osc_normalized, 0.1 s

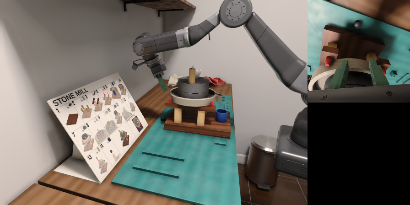R 672 73 994, -25 -27 -93, 64 -77 5, 38. Camera 206 862 1258, 52 -78 -35, -84 -55 -2

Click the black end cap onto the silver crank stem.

[0.016, -0.001, -0.132, -0.033, 0.055, 0.078, 0.30]
